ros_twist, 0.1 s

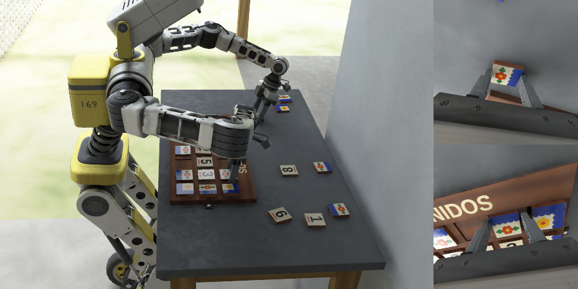R 348 -120 851, -12 0 -99, -1 -100 0, 57. L 489 262 840, -34 -7 -94, 20 -98 0, 50. Base. Camera 165 -1304 1740, 9 83 -55, 100 -9 4

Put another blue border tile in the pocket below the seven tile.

right_twist: {linear: {x: 0.000, y: 0.000, z: 0.090}, angular: {x: 0.00, y: 0.00, z: 0.00}}
right_gripper: {position: 0.065}
left_twist: {linear: {x: 0.000, y: 0.000, z: 0.070}, angular: {x: 0.00, y: 0.00, z: 0.00}}
left_gripper: {position: 0.041}
cmd_vel: {linear: {x: 0.000, y: 0.000}, angular: {z: 0.00}}
